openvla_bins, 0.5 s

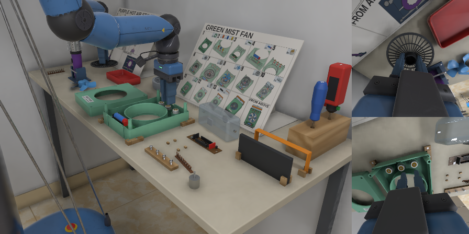R -24 -59 1021, 0 91 42, 55 35 -75, 22. L -338 -269 1497, 0 91 42, -13 42 -90, 32. Base. Camera 451, 0 -91 -42

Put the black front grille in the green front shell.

136 155 40 128 170 147 118 181 122 53 128 128 128 61 128 128 128
